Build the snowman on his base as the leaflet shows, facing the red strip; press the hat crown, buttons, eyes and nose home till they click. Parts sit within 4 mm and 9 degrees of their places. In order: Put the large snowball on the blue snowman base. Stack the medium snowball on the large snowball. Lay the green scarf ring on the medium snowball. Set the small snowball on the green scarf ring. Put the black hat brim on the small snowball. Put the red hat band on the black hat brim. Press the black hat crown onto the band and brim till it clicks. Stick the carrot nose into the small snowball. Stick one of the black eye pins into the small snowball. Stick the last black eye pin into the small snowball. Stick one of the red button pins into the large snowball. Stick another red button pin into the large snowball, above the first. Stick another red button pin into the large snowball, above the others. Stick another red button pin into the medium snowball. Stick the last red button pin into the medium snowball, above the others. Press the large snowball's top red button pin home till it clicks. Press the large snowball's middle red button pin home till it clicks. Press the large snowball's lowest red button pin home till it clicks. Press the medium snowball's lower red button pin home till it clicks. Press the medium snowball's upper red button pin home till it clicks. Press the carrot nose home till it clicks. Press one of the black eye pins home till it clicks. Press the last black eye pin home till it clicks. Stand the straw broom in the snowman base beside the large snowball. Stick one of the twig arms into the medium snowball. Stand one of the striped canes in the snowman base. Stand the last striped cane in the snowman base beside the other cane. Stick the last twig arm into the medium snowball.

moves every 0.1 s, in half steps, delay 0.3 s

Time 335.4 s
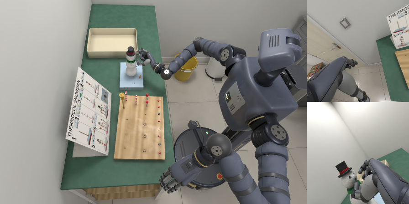C556 R487724481401510506501462593016t517525606i517569608m506543574r490541564l478539559e591713507 L530683294500600500588500547096t515512623i521394624m504394625r487393622l472396602e600667248

hold
hold
hold
R504500500
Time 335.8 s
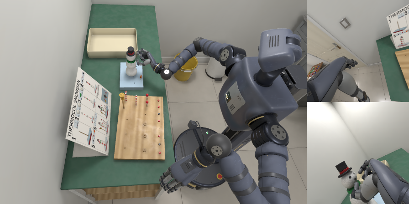C556 R487724481401511506501462593016t517525606i517569608m506543574r490540566l478539559e591713507 L530683294500600500588500547096t515512623i521394624m504394625r487393622l472396602e600667248

R522500500
R539500502502500499500i500499500
R548502502506500493500t501503499i501497499m500500499r500500499l501500499
R544504502511496489500t501500500i500499500m500500501r501500500l501500500e519462525
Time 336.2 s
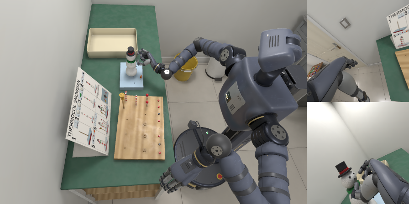C556 R487724481401511506501462593016t517525606i517569608m506543574r490540566l478539559e591713507 L530684294500600500588500547096t515512623i521394624m504394625r487393622l472396602e600667248

R530508501516494481500t500501500m500500501r501500500
R516512498522492474500m500500501r500500501l500500501
R507514495526492473500
R505514496528492472500
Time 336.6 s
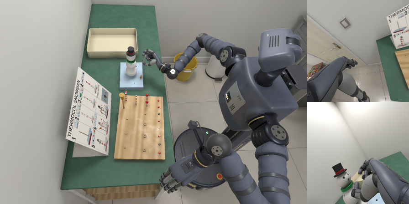C556 R497725482401516505497457590014t517526606i517567607m506543574r490540566l479539559e595708511 L530683294500600500588500547096t515512623i521394624m504394625r487393622l472396602e600667248

R503514497528492472500
R500512496525490471500
R498510494525490471500
R498512494527492470500
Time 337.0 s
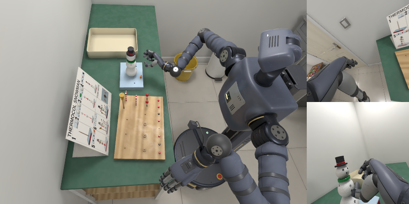C556 R499728481407535504482443580014t517527606i517568608m506543574r490540566l479539560e597701514 L530683294500600500588500547096t515512623i521394624m504394625r487393622l472396602e600667248

R498512494528492472500
R496510495526490473500
R497510497525490471500
R496512495525492471500
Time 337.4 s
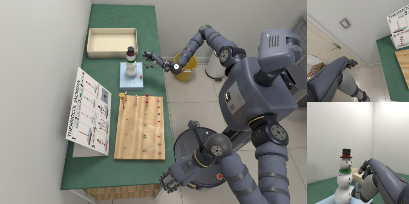C556 R499731480415552506466435568014t517527606i517568608m506543574r490540566l479539560e597696516 L530683294500600500588500547096t515512623i521394624m504394625r487393622l472396602e600667248

R496512495526492473500
R495512493526490473500
R496510495525492471500
R496510495527492470500
